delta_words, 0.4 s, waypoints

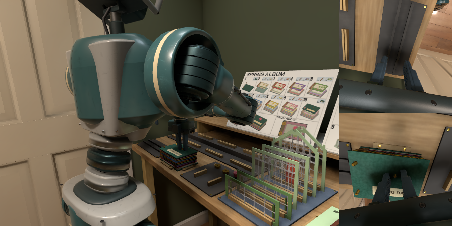R 31 345 913, -1 100 0, 77 0 -63, 22. L -106 276 1117, 0 100 0, -86 0 -51, 32. Base. Camera 409, -2 20 98, 100 7 0

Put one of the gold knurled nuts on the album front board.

R right 7 up 27 near 9 ccw 3 L right 4 down 1 near 4 ccw 2 B500500500
